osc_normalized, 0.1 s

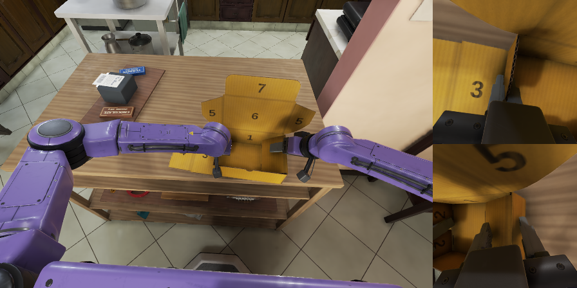R 505 -193 886, 45 36 -82, 10 -93 -36, 49. L 519 22 841, 43 -4 -90, -7 -100 1, 7. Base. Head 3 55. Camera 119 4 1454, 57 3 -82, 6 -100 0

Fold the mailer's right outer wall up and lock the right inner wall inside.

[0.008, -0.001, -0.035, -0.096, 0.008, -0.050, 0.04, 0.000, 0.000, 0.000, 0.000, 0.000, 0.000, 1.00, 0.000, 0.000, 0.000, 0.000, 0.000]
